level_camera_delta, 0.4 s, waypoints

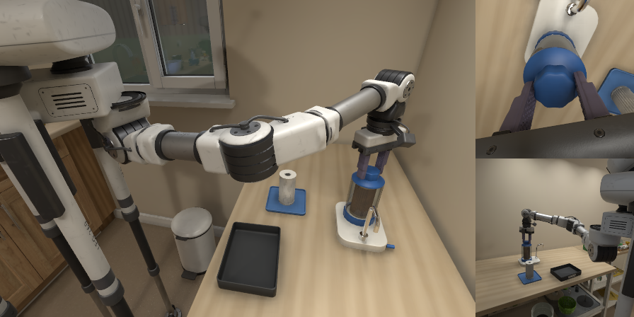R 330 369 530, 1 100 0, -95 1 -31, 46. Base. Camera 555, -3 50 86, 100 6 0

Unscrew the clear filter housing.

R499499500499399500489 B500500500
